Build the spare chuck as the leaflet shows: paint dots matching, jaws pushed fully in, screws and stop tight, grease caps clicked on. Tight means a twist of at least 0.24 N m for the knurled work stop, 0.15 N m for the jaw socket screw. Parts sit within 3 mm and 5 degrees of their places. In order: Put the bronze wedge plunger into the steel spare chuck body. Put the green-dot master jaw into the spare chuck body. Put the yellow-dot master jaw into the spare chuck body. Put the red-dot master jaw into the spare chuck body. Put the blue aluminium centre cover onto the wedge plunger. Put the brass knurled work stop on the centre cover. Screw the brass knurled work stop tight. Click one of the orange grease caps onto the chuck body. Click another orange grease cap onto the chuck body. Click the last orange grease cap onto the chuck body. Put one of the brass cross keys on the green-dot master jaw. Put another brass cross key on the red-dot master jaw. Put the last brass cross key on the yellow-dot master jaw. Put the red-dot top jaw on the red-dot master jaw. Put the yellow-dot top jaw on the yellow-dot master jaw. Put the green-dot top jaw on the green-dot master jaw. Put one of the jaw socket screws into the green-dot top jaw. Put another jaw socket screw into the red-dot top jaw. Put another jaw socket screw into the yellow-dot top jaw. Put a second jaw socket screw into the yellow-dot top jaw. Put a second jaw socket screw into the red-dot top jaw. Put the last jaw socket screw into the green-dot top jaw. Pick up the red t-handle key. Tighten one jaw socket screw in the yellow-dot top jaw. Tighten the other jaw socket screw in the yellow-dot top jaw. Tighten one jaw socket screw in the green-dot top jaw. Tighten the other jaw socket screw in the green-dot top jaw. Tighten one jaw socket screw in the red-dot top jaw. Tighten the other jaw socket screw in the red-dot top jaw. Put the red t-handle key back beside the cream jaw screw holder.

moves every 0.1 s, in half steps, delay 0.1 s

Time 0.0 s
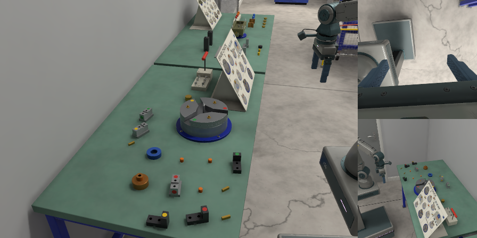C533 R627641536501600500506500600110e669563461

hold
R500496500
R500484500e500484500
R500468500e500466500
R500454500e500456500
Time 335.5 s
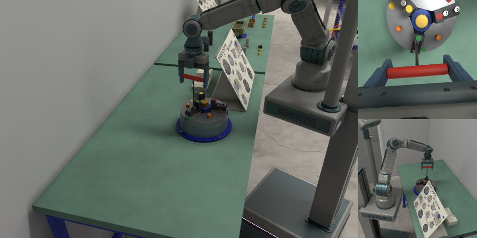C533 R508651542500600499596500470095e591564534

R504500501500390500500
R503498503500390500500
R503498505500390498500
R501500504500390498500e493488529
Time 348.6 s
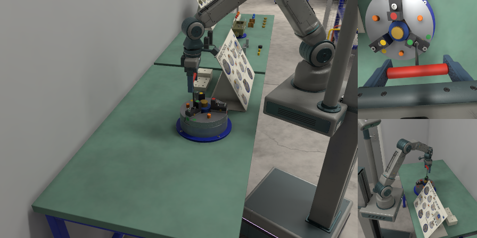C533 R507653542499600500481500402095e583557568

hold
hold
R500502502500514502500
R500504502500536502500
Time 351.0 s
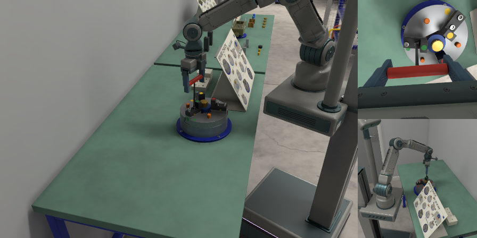C533 R509654542502600500567499574095e589561542

R499500498500602502500
R497500497500604502500
R496500499500604502500
R496500499500596502500e503522466
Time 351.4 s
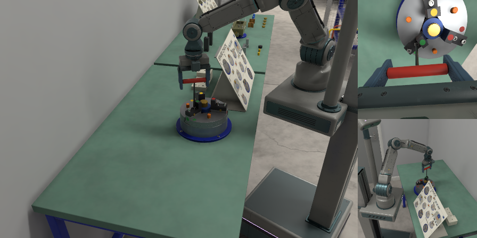C533 R508654542501600499600499506095e590564536

R496500499502562500500
hold
hold
R500500502500504502500
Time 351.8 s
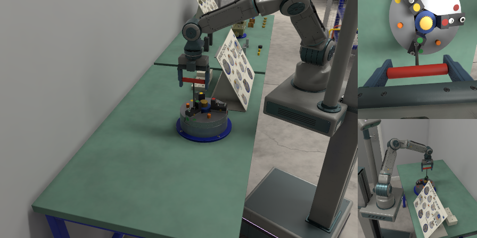C533 R508654541501600499596499471095e590567531

hold
hold
R498496500501492502500
R498486500501480502500
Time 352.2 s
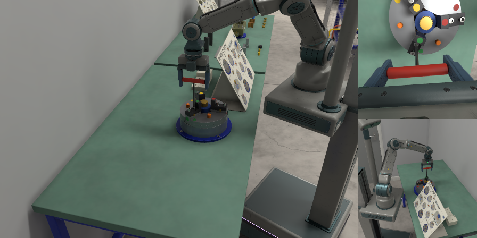C533 R508654541500600499596499473095e590566531

R498462500501470502500
R498446500500460502500
R499464498500434500500
R497488497500408500500
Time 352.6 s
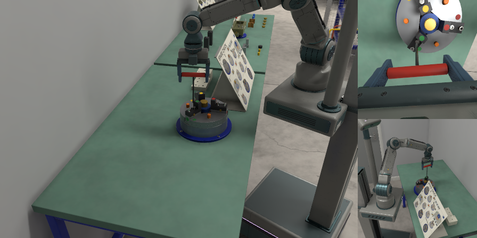C533 R508646541499600499600500498095e592563534

R496500499500398498500
R496500499500398500500e490494522
R497502497500398500500
R497502495500398500500
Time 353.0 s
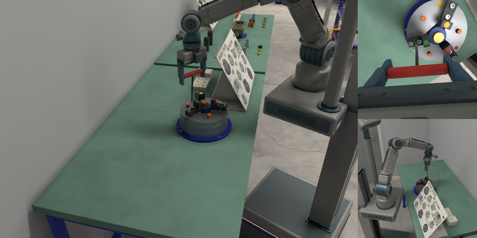C533 R507646541501600499573500568095e590561541

R494500499500398500500
R494500499500396500500
R497500497500396500500e491498518
R497500497500398500500
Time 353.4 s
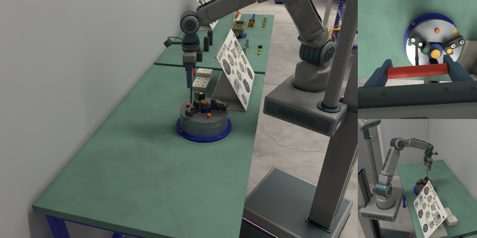C533 R505646540501600500494500600095e588559547

R496500499500398500500
R494502499500396500500
R495502497500396500500
R497500497500396500500
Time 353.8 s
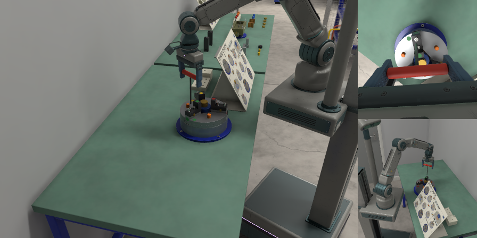C533 R504647539501600501425500567095e586559552

R497500497500396500500e494498515
R494500499500398500500
R495502497500398500500
R495502497500396500500
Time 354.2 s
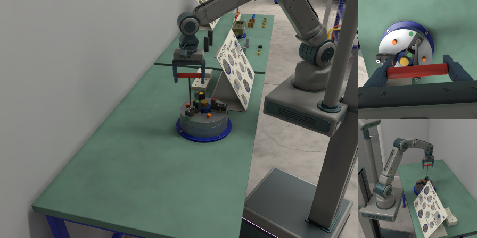C533 R503647538500600502400501495095e584559556

R497500497500396502500
R497500497500398502500e496500517
R497502497500398500500
R495502497500404500500
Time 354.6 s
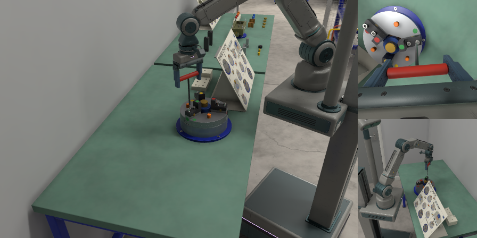C533 R502647538499600501426500433095e583558560

R496508499500434500500
R498514500500464500500
R500510498500484500500
hold
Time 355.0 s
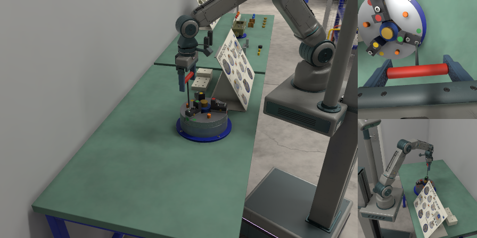C533 R502649537499600501462500408095e581560563

hold
hold
hold
R500506502
R501512502500498500500
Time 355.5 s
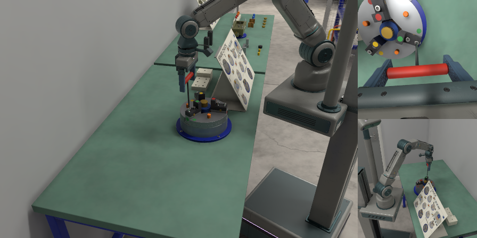C533 R502649537499600501462500408095e581559563

R500514500
R500512500
hold
R500508500
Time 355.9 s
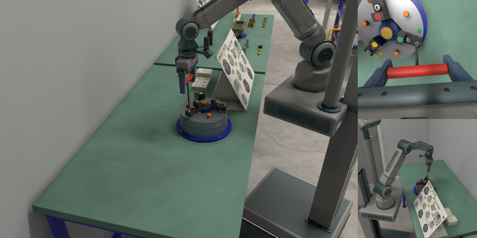C533 R502651538499600501463500407095e580560563

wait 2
R500496500
R500486500
R500486500
hold
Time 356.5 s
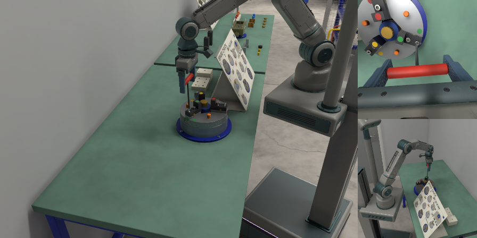C533 R502650538499600501463500407095e580560564

hold
hold
R500504498
R500510498
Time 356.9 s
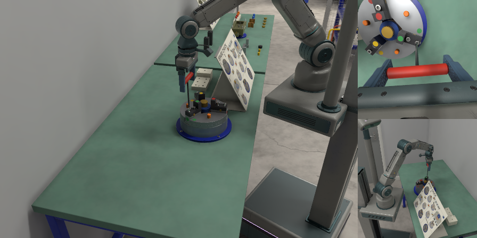C533 R502650538499600501463500407095e581559564

R499514498
R500512500
hold
hold
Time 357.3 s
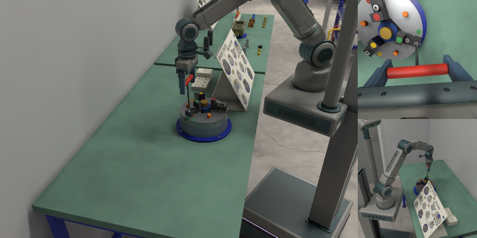C533 R502652537499600501463500407095e580560563

hold
R500500500500516500500
R500502502500536500500
R500502502500566500500e503500478
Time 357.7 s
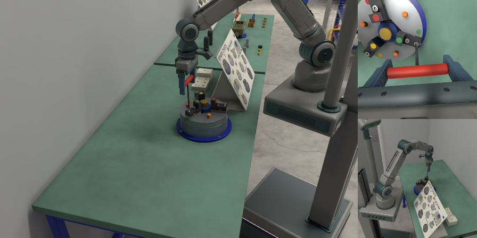C533 R502652537499600500458500409095e580560563

R501500502500594500500
R501500502500606500500
R501500502500608500500
R502500500500610500500e507504471
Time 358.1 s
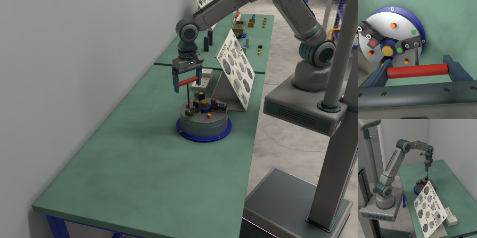C533 R502653538500600501408500461095e581560557

R502500500500610500500
R504500499500608500500
R504500501500608500500
R504500499500608500500e508504469
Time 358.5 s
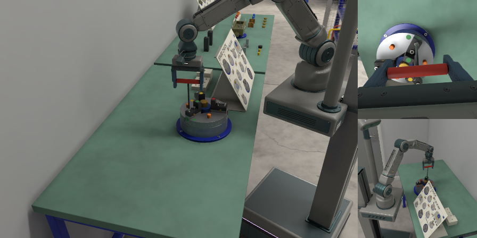C533 R502653538501600501409500541095e583561552

R502500499500608500500
R502500499500608500500
R502500499500610500500
R503500497500610502500e508510469
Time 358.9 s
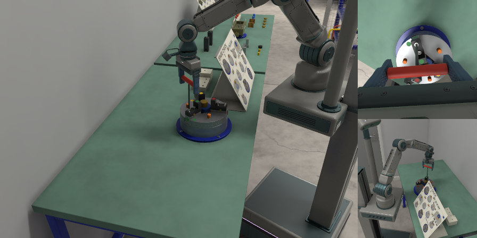C533 R503653538501600501458500591095e584562547

R501500496500608502500
R501500496500608500500
R499500496498608500500
R499500496498608501500e506512468
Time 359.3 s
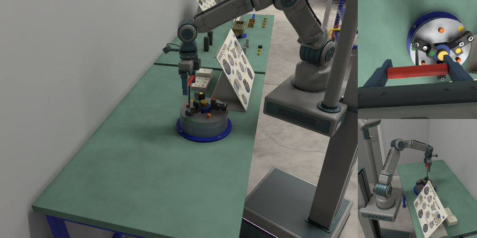C533 R503653537502600501539499592095e585564541

R499500496500608502500
R499500496500610502500
R497500497500610502500
R496500499500608502500e504520468
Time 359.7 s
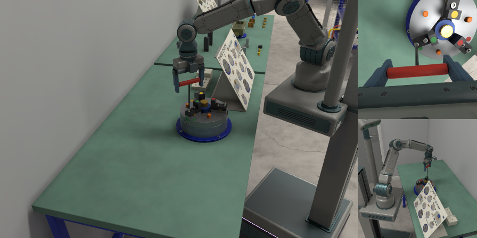C533 R503653537501600500594499534095e586567534

R496500499500608502500
R496500499500608502500
R496498501500598502500e503520470
R498488501500548502500
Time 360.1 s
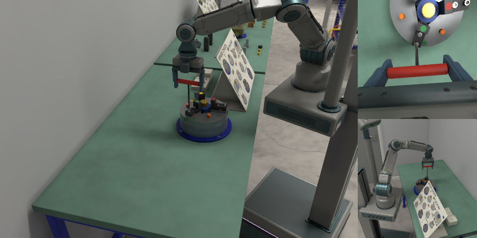C533 R503653536500600499584499446095e587573526

R500480500501488502500
R502484500500436502500
R504494501500404500500
R504500501500392498500
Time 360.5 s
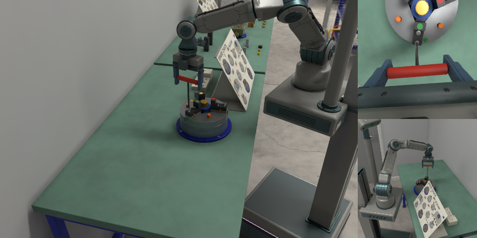C533 R503650536499600499589500454095e588571528

R504500501500390500500e497484528
R503498503500390500500
R503498503500390500500
R503498505500390500500
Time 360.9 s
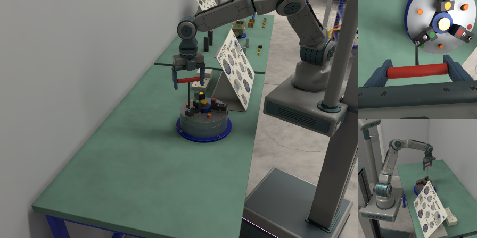C533 R503650536501600499590500544095e587566536

R503500505500390500500
R501500504500390500500e494490525
R499500504500390500500
R500500502500390500500
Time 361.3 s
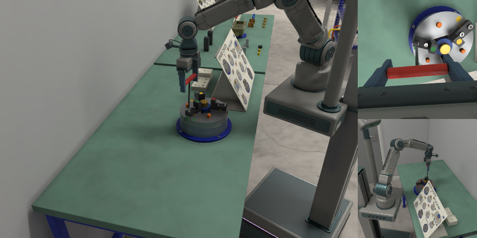C533 R503650537501600500528500596095e586563543

R499498504500390500500
R499498504500390500500e494494523
R497500503500390500500
R498500501500390500500
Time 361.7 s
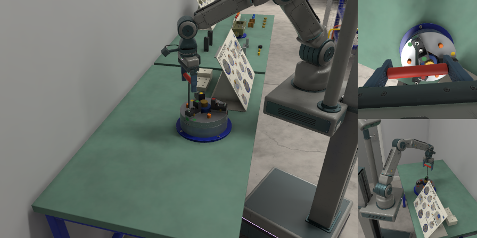C533 R503650538501600501447500585095e584561549

R498498501500390500500
R498498501500390500500
R496500501500390502500e495496521
R496500499500390502500
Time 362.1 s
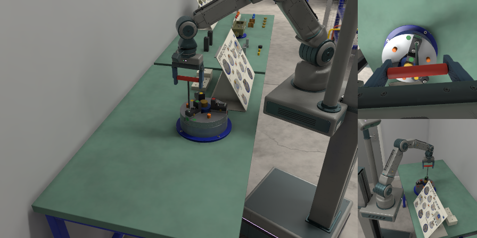C533 R502650538501600501404500528095e583560554

R499498498500388500500
R499498498500388500500
R499500498500390500500
R500500498500390500500e495500521
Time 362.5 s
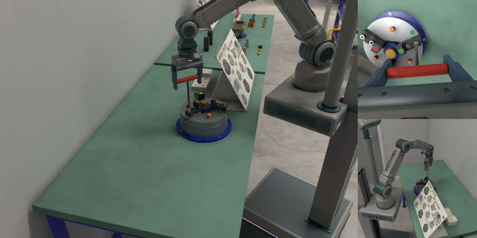C533 R502650538500600501415500447095e581560559

R500500498500396500500
R500500498500422500500
R500504498500450500500
R500510500500476500500
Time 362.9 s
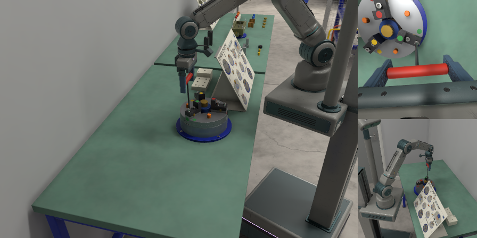C533 R501650537499600501477500403095e580560564

R500514500
R500510500
R502504500500500500500
hold
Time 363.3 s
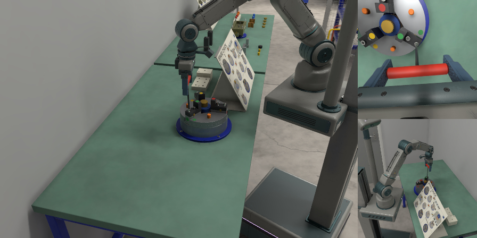C533 R501652537499600500483500401095e579560564

hold
R500500502500516500500
R500502502500536500500
R500502502500564500500
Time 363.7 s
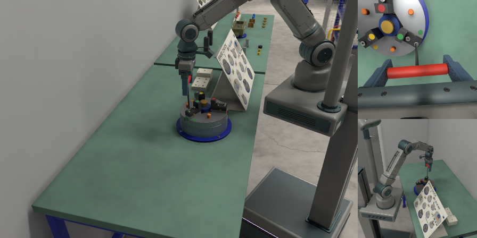C533 R501653537499600500475500403095e579560563

R501502502500590500500e507500471
R501502502500602500500
R502500500502604500500
R502500500500606500500
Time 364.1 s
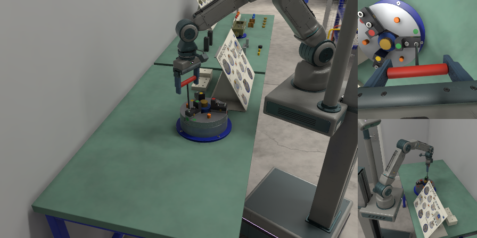C533 R502653538499600501426500432095e581560559

R504500501500606500500
R504500501500604500500e507504473
R502500500500604500500
R502500500500606500500
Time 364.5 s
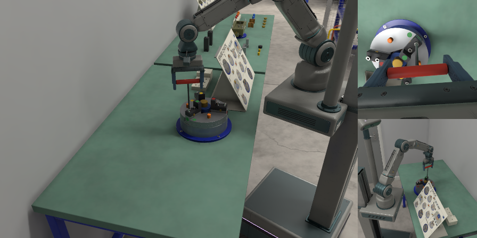C533 R502653538500600502400500505095e582561554

R502500499498606500500
R504500499498604500500e507504471
R504500499500604500500
R503500497500604500500
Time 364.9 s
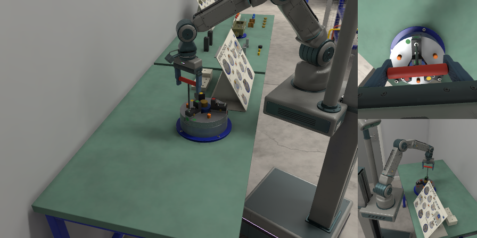C533 R503653538502600501434500575095e583562548

R503500497500604500500
R501500496500604500500
R501500496500606500500e507510471
R501500496498606501500
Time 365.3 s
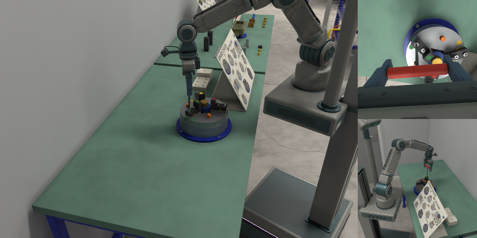C533 R503653538502600501507499600095e584564543

R501500496498604501500
R499500496500604500500e505514470
R499500496500604500500
R499500498500604502500
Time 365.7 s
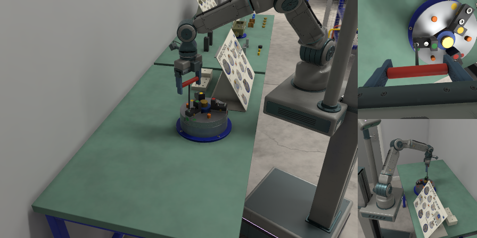C533 R503653537502600500582499557095e586567535

R498500500500604502500e505518470
R496500499500606502500
R496500499500606500500
R496500499500604502500e504522468
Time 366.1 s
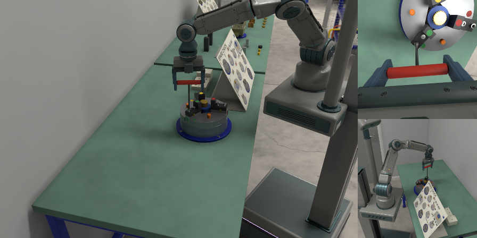C533 R503653536501600499600499491095e587570530

R498498500500594502500
R498488500502546500500
R500480500500486500500
R502484500498436501500
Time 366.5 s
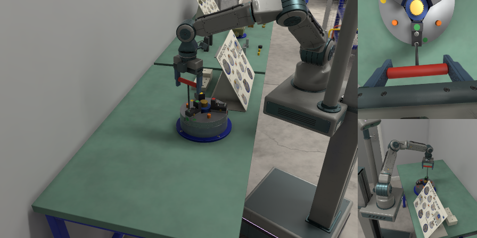C533 R502652536500600500578500437095e587573526

R504494501500404502500
R504500501500392500500e499480527
R504500501500390500500
R503500503500390500500
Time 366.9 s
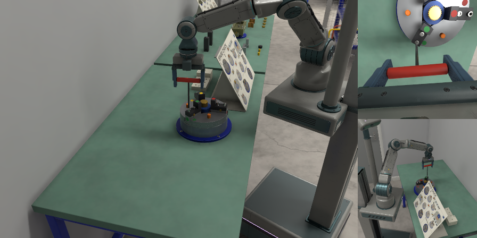C533 R503651536500600498600500503095e587568532

R503498505500390500500
R501498504500390500500e495488528
R501498502500390500500
R501500502500390500500
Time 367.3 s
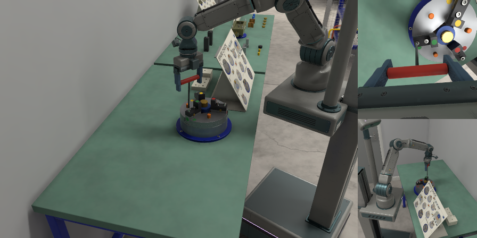C533 R503650537501600499564500576095e586565539

R501498504500390500500
R500498506500390500500e496490526
R499500504500390500500
R498500501500390500500
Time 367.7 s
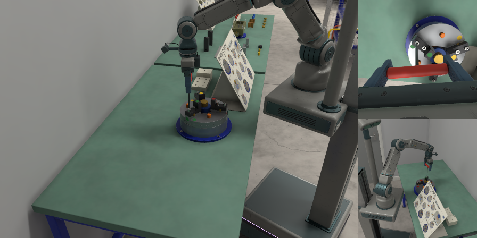C533 R503650538502600500497500600095e585563544

R497500503500390500500
R497500503500390500500e496494524
R498498501500390500500
R498498500500390500500
